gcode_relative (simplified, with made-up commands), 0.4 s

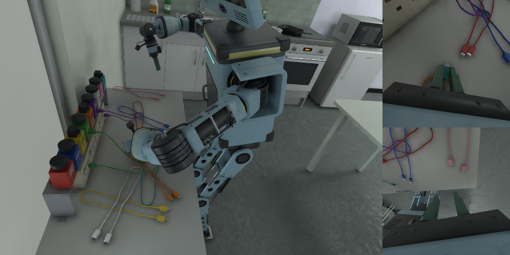R 312 -396 205, -32 27 -91, -6 -96 -27, 34. L 425 71 16, 24 -62 -74, -93 -36 0, 15. Base. Camera 350 895 798, -17 -77 -62, -98 12 13

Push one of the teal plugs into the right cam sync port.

T2 G91 G1 X18.4 Y-41.3 Z33.8 A-0.5 B0.2 C10.8 S0.0
